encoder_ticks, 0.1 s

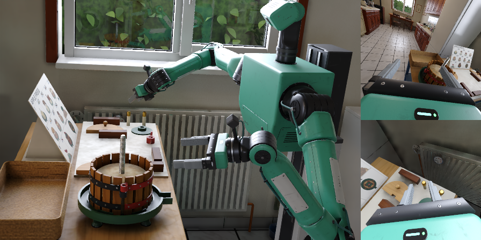R joints 111 91 -125 126 -148 87 101, 473 -593 154, 39 -66 -64, -86 -51 0, 40. L joints 4 42 31 127 -105 63 -5, 538 415 314, 88 -42 -20, -41 -91 12, 110. Torso joints 588. Base. Camera 889 1539 801, -27 -91 -32, -96 26 7
3316,3085,625,3479,360,3033,3201,40,2094,2521,2399,3494,856,2770,1993,110,588,0,0,2048

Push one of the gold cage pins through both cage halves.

3298,3096,620,3453,344,2993,3194,40,2094,2521,2399,3493,855,2770,1993,110,588,0,0,2048
